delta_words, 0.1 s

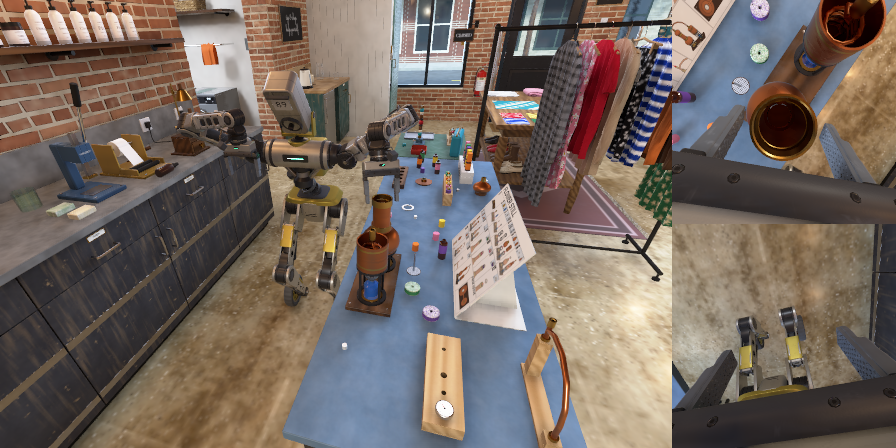R -378 470 1199, 0 100 0, -97 0 25, 110. L 129 474 936, 4 94 -34, -99 0 -11, 83. Base. Camera 751, -2 51 86, 100 4 0

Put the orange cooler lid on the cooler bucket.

R right 0 L left 1 up 27 away 1 tipaway 0 B500500500
